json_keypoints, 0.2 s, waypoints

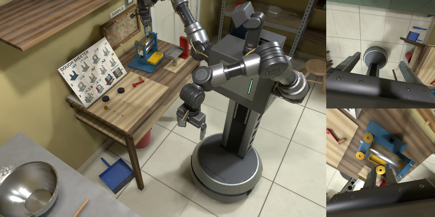R -29 -806 249, 0 1 -100, -53 -85 -1, 24. L 527 7 329, 0 0 -100, 0 -100 0, 110. Base. Camera 1096 407 1213, -49 -48 -73, -66 75 -5
{"right": {"points": [-29.6, -807.4, 368.9, -17.5, -787.5, 249.1, -40.8, -825.1, 248.7]}, "left": {"points": [527.3, 7.5, 448.7, 527.4, -57.6, 328.8, 527.4, 72.4, 328.7]}, "base": [0.0, 0.0, 0.000]}

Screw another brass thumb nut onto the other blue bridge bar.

{"right": {"points": [-73.1, -844.6, 368.6, -70.6, -835.1, 248.6, -75.9, -854.4, 248.7]}, "left": {"points": [527.7, 6.9, 448.6, 527.7, -58.0, 328.5, 527.7, 72.0, 328.6]}, "base": [-0.2, 0.2, 0.000]}
